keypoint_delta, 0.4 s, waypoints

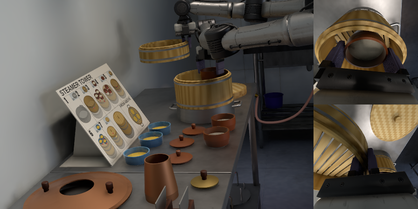R 102 304 2025, 0 100 0, 100 0 -1, 13. L 175 381 1774, 0 100 0, 69 0 -72, 88. Base. Camera 557, -3 27 96, 99 13 0

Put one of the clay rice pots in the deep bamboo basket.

R500499501511499499485499500 L499550500504501496495500505 B500500500
